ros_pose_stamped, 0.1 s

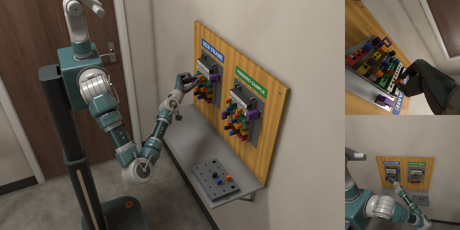R 530 -57 1220, 96 5 27, -6 100 0, 0, tips 15 35 124, 16 56 125, 7 45 63, -10 42 56, -22 42 51. Base. Camera 10 -1183 1974, 26 74 -62, 94 -35 -3
pose: {position: {x: 0.5301, y: -0.0572, z: 1.2196}, orientation: {x: -0.018, y: 0.605, z: 0.021, w: 0.796}}
gripper: {position: 0.0000}
thumb: {thumb_x: 0.0149, thumb_y: 0.0354, thumb_z: 0.1238}
index: {index_x: 0.0161, index_y: 0.0557, index_z: 0.1252}
middle: {middle_x: 0.0068, middle_y: 0.0450, middle_z: 0.0627}
ring: {ring_x: -0.0097, ring_y: 0.0421, ring_z: 0.0559}
little: {little_x: -0.0219, little_y: 0.0416, little_z: 0.0508}
base: {forward: 0.0000, left: 0.0000, turn_left: 0.000}

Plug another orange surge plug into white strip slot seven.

pose: {position: {x: 0.5337, y: -0.0563, z: 1.2203}, orientation: {x: -0.016, y: 0.601, z: 0.027, w: 0.799}}
thumb: {thumb_x: 0.0169, thumb_y: 0.0524, thumb_z: 0.1178}
index: {index_x: 0.0188, index_y: 0.0392, index_z: 0.1181}
middle: {middle_x: 0.0068, middle_y: 0.0449, middle_z: 0.0625}
ring: {ring_x: -0.0098, ring_y: 0.0423, ring_z: 0.0558}
little: {little_x: -0.0215, little_y: 0.0416, little_z: 0.0507}
base: {forward: 0.0001, left: 0.0000, turn_left: 0.000}
